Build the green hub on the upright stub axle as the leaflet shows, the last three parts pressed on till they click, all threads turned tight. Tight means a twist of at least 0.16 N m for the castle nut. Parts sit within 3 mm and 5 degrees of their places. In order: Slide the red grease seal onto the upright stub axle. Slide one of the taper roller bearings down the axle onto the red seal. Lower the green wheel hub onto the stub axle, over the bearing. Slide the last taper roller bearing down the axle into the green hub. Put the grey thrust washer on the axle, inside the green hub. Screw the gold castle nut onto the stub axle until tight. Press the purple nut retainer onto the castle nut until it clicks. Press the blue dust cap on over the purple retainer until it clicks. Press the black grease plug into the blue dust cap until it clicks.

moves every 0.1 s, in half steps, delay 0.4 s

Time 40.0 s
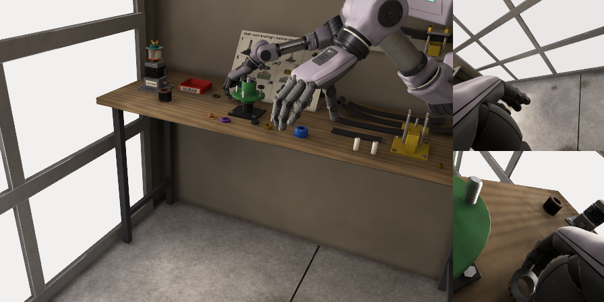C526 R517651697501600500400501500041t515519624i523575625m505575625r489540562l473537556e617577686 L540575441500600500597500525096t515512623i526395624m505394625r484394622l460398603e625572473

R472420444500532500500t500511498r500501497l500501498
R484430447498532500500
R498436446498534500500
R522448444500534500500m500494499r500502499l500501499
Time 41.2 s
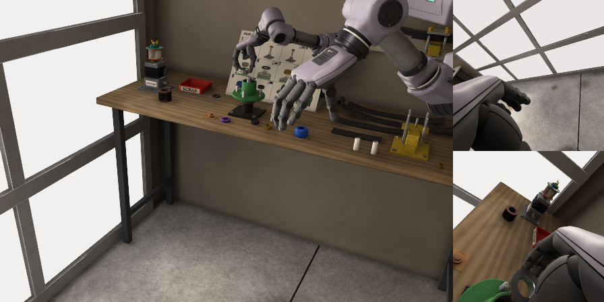C526 R525615666500600499423500564040t514519624i523574625m505574625r488543556l472540551e622590667 L540575441500600500597500525096t515512623i526395624m505394625r484394622l460398603e625572473

hold
R500508500504500498500
R500516498508500495500
R500520498
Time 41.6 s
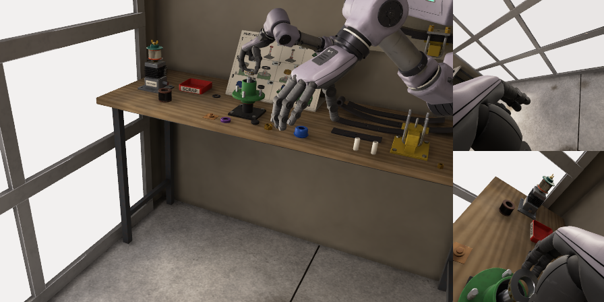C526 R528616665500600499425501566040t514519624i523574625m505574625r488543556l472540551e624591666 L540575441500600500597500525096t515512623i526395624m505394625r484394622l460398603e625572473

R500522500
R502524502
R502524500
R500518498
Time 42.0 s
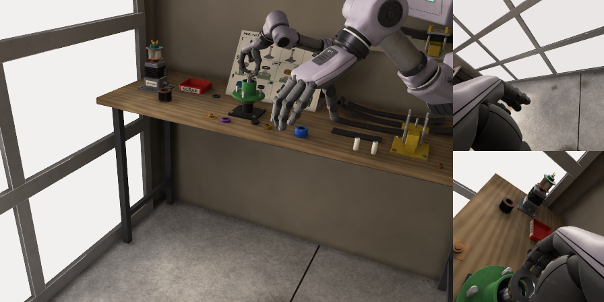C526 R528618665502600503425500566040t514519624i523574625m505574625r488543556l472540551e623592662 L540575440500600500597500525096t515512623i526395624m505394625r484394622l460398603e625572473

R498512500
hold
hold
hold
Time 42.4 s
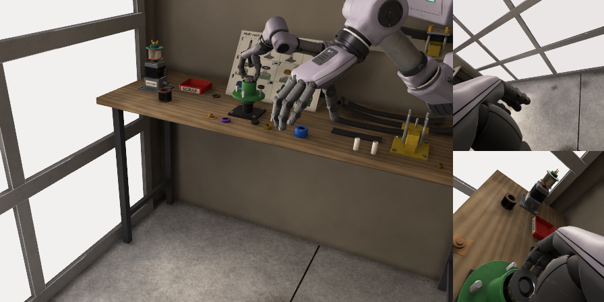C526 R528623665503600503425500566040t514519624i523574625m505574625r488543556l472540551e625593661 L540575441500600500597500525096t515512623i526395624m505394625r484394622l460398603e625572473

Rt501506500i500498500m500497500
R500500500t501500500i500499500m500499500
Rt500500499i500501500m500501500
R500498500t499500500
R500486500500496500500t499500500i500502500m500502500
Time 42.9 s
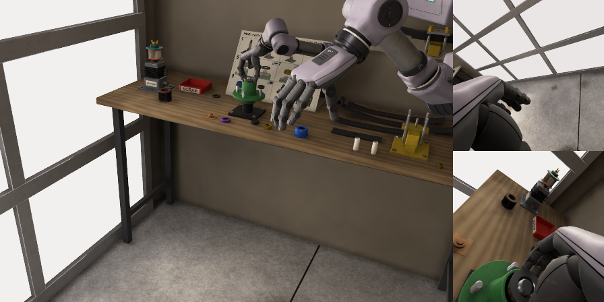C526 R528624665502600503425500566040t514518624i523573625m505573625r488543556l472540551e625593660 L540575441500600500597500525096t515512623i526395624m505394625r484394622l460398603e625572473

R498472502500490500500m500502500
R491456515500480500500t500496500i501505500m500506500r500499503l500499502
R482446531498474500500t501496500i501506500r500499505l501498505
R466454555498470500500m500504500r500499505l501498506
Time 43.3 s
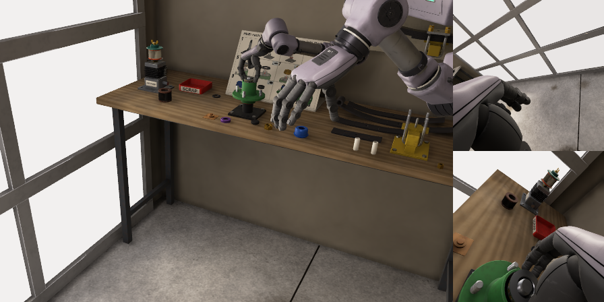C526 R528623665502600503424500566044t514516624i523575625m505575625r488543556l472540551e625592661 L540575441500600500597500525096t515512623i526395624m505394625r484394622l460398603e625572473

R455470573498468500500r500499505l500499505
R451486578498470502500r500499505l500500503
R451496576498470502500r500499504l500500502
R449504578498468502500
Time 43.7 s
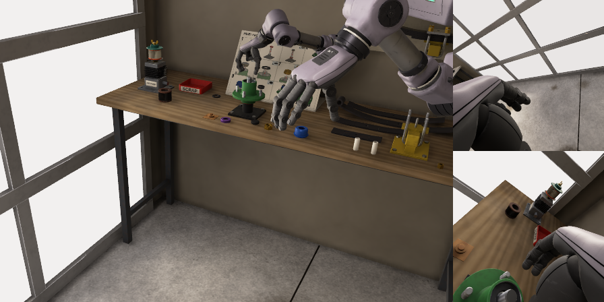C526 R525614669502600503415500553052t515513624i523580625m505580625r488542560l473538555e622583678 L540575441500600500597500525096t515512623i526395624m505394625r484394622l460398603e625572473

R446506584498468502500
R446506586498468502500
R446508584498468502500
R448508582498470504500
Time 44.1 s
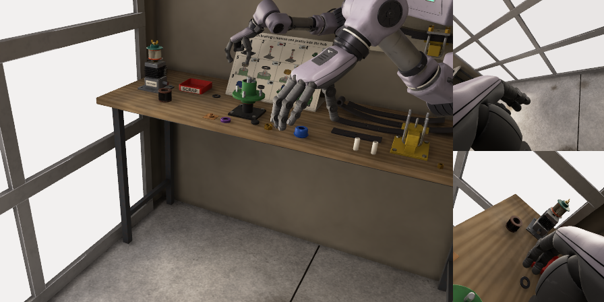C526 R515611686501600502405500532054t515512624i524581625m505581625r489541565l473538559e617566697 L540575441500600500597500525096t515512623i526395624m505394625r484394622l460398603e625572473

R451508576498472504500
R464506557500478502500
R478504532500486502500
R491504515
